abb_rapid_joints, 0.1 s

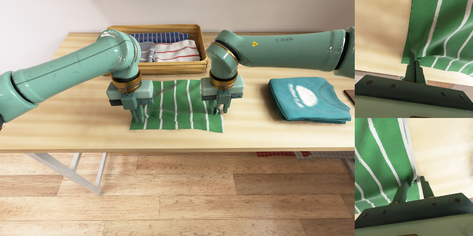R joints 104 25 -106 91 -122 96 -143, 543 -132 798, 0 -11 -99, 1 -99 11, 33. L joints 82 29 -73 96 122 -122 107, 498 114 810, -15 -5 -99, 1 -100 5, 2. Torso joints 213. Base. Head 0 54. Camera 196 0 1236, 58 0 -81, 0 -100 0
T_ROB_R: MoveAbsJ [104.2,25.3,-105.8,90.9,-121.7,95.6,-143.2], vmax, fine, tool0;
T_ROB_R: g_MoveTo 33.0;
T_ROB_L: MoveAbsJ [81.7,29.0,-73.3,96.1,122.3,-121.7,106.7], vmax, fine, tool0;
T_ROB_L: g_MoveTo 1.6;
Set_torso [213.3];
Set_base [0.0,0.0,0.0];
Set_head [0.0,54.4];

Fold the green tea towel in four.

T_ROB_R: MoveAbsJ [104.2,24.6,-105.9,90.2,-121.7,95.8,-143.2], vmax, fine, tool0;
T_ROB_R: g_MoveTo 28.3;
T_ROB_L: g_MoveTo 0.0;
Set_base [0.1,0.1,0.0];
